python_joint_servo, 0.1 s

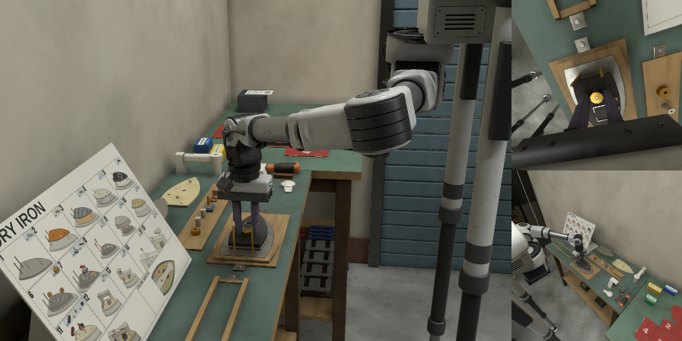R joints -81 94 105 128 96 77 -134, 591 119 852, 0 1 -100, 100 -6 0, 26. Torso joints 670. Base. Camera 361 1178 1399, 18 -92 -36, -98 -18 -3
arm.servo_j([-1.415, 1.635, 1.827, 2.235, 1.681, 1.335, -2.338])
arm.gripper.move(0.026)
torso.move(0.670)
base.move(0.000, 0.000, 0.000)

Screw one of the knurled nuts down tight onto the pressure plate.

arm.servo_j([-1.416, 1.635, 1.826, 2.235, 1.679, 1.336, -2.345])
arm.gripper.move(0.016)
